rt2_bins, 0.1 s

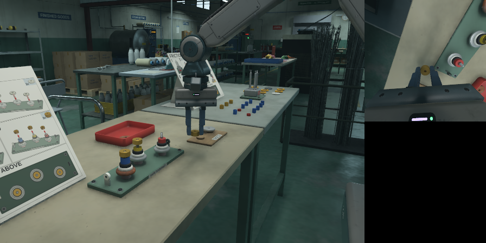R 550 -159 82, -1 0 -100, 87 50 0, 24. Base. Camera 232 543 326, 44 -86 -27, -89 -46 0

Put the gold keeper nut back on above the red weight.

0 139 135 133 129 128 165 255 128 128 128
